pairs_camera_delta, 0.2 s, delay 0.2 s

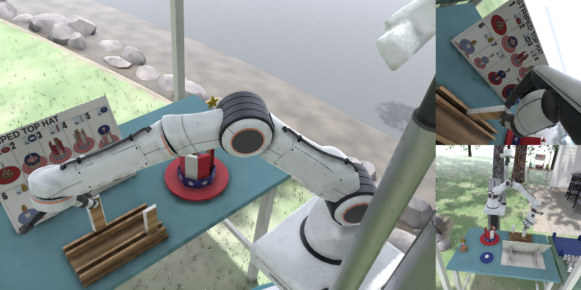R -351 153 1092, 32 49 81, -58 -57 58, 0, tips 21 54 176, 23 81 177, 9 64 90, -14 61 79, -31 60 72. Base. Camera 1857, 4 -73 -68

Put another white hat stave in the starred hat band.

position x=+70 y=-46 z=+6 rotation rx=-1.0 ry=+14.8 rz=+13.8 thumb thumb_x=+2 thumb_y=+16 thumb_z=-5 index index_x=+2 index_y=-16 index_z=-6 middle middle_x=+0 middle_y=-1 middle_z=+0 ring ring_x=+0 ring_y=+0 ring_z=+0 little little_x=+1 little_y=+0 little_z=+0 | base forward=+0 left=+0 turn_left=+0.0
